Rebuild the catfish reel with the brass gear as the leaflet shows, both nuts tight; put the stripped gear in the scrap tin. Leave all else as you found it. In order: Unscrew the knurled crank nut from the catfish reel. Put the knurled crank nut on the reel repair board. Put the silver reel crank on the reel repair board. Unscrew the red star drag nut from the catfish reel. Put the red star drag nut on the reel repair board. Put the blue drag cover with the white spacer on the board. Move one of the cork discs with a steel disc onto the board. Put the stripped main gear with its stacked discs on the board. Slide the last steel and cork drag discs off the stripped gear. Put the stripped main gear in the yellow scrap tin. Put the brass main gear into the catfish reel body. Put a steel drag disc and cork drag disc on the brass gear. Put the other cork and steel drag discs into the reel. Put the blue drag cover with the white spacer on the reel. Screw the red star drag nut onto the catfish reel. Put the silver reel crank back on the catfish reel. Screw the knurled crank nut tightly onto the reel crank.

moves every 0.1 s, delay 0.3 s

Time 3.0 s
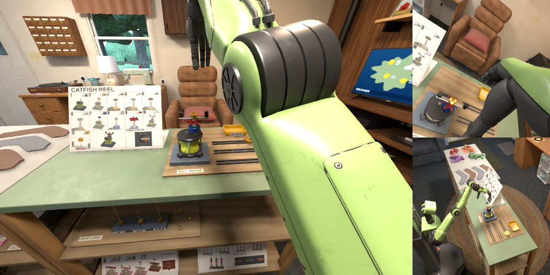C529 R496504363500600500504500600096t515488623i521606624m504606625r487607622e519506290 E502529

hold
R500498500
R500494500e500495500
R500489500e500489501
R500484500e500484500
R500480500e500480499
R500475500e500476498
R499472500e500475497
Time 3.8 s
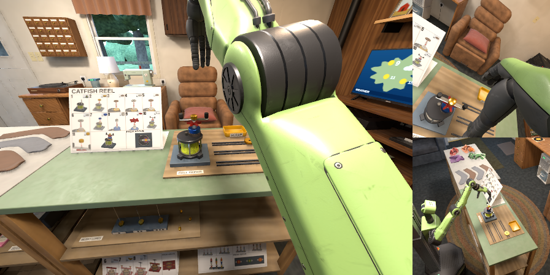C529 R496504363500600500504500600096t515488623i521606624m504606625r487607622e519506290 E502529

R499474501e500476498
R499476501e500477499
R500477501e500478499
R500477501e500478500
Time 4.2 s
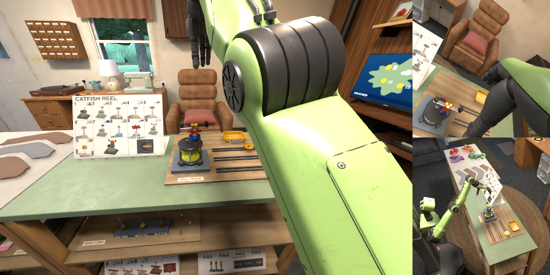C529 R496503363500600501505499600096t515488623i521606624m504606625r487607622e519505290 E502529

R499476501e500478499
R499476501e500478499
R499477501e500478500
R500477501e500478500
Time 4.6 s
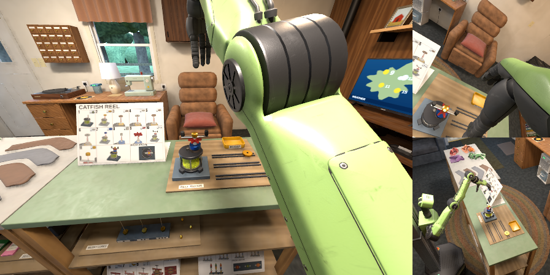C529 R497503363500600501505499600096t515488623i521606624m504606625r487607622e519505290 E502529

R500478501e500478500
R500477501e500478500
R499476501e500478499
R499476501e500477499
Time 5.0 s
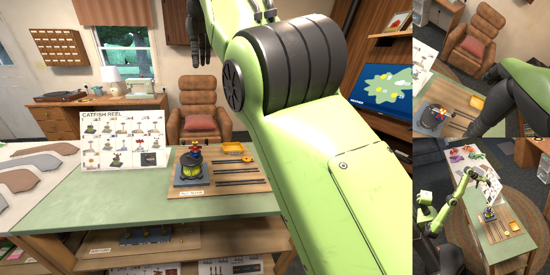C529 R496503363500600501505499600096t515488623i521606624m504606625r487607622e519505290 E502529

R499477501e500478499
R499478501e500479500
R500481501e500480502
R500486501e500485503
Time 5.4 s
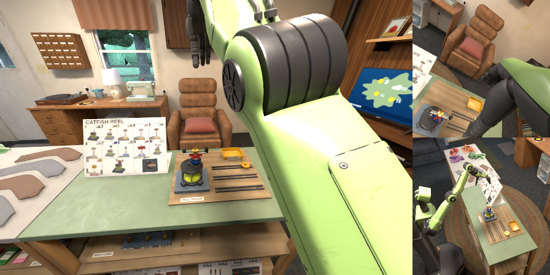C529 R496503363500600501505499600096t515488623i521606624m504606625r487607622e519505290 E502529

R500492501e500491501
R500497500
hold
hold
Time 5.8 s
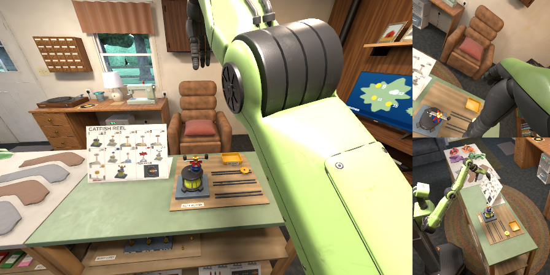C529 R496504363500600500504500600096t515488623i521606624m504606625r487607622e519506290 E502529

hold
R500499500
R500496500e500496500
R500491499e500491500
R500485500e500486500
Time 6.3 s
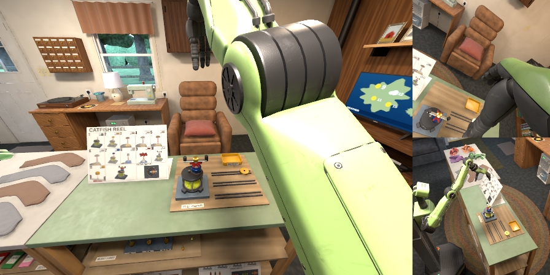C529 R496504363500600500504500600096t515488623i521606624m504606625r487607622e519506290 E502529

R500480500e500481500
R500477500e500477499
R500473500e500475497
R499472500e500475497
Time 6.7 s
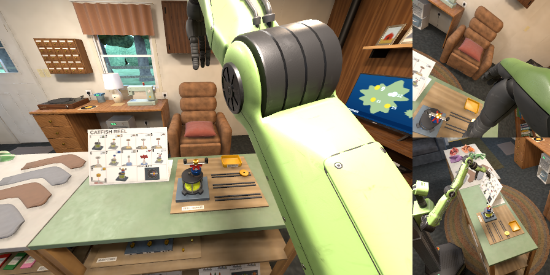C529 R496504363500600500504500600096t515488623i521606624m504606625r487607622e519507290 E502529

R499474500e500476498
R499477501e500478499
R500478502e500478500
R500476502e500478500
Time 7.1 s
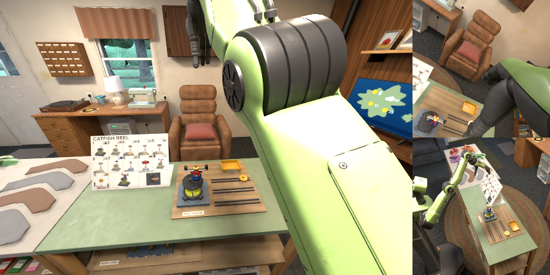C529 R496503363500600501505499600096t515488623i521606624m504606625r487607622e519506290 E502529

R500476501e500478499
R499476500e500478500
R499476501e500478499
R499477501e500478500
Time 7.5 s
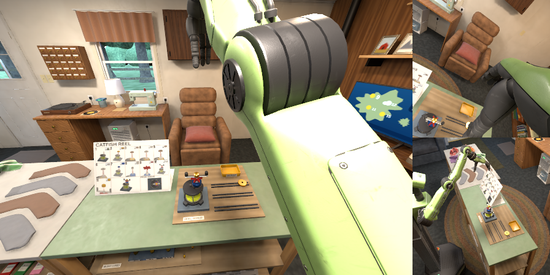C529 R497503363500600501505499600096t515488623i521606624m504606625r487607622e519506290 E502529

R500477501e500478500
R500477501e500478500
R500477501e500478499
R499476501e500478499
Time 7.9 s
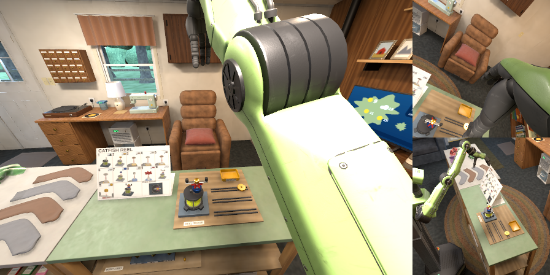C529 R496503363500600501505499600096t515488623i521606624m504606625r487607622e519506290 E502529

R499477501e500478500
R499479501e500479501
R499484501e500483503
R500490501e500489502
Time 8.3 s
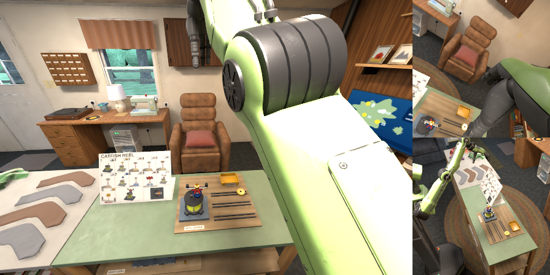C529 R496503363500600501505499600096t515488623i521606624m504606625r487607622e519506290 E502529

R500496500
hold
hold
hold
